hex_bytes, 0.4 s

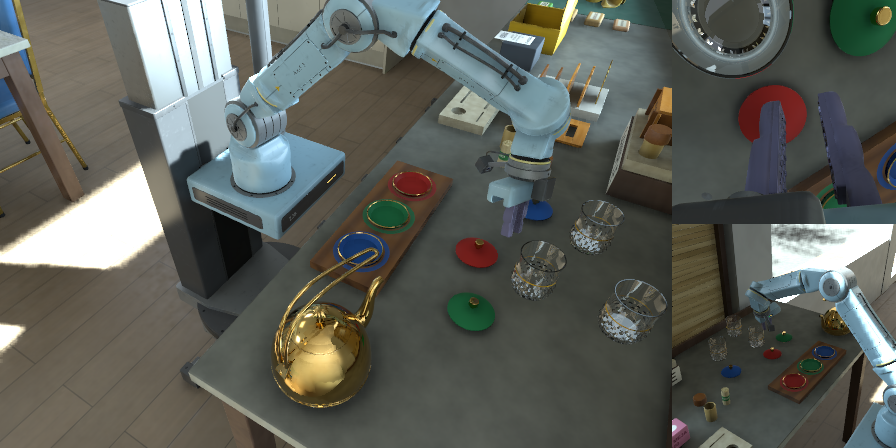R 310 541 584, -5 94 -35, -75 -26 -61, 20. Camera 660, 0 68 73, 100 -1 0

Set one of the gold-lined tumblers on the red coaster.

BF959780397A97B792B8E
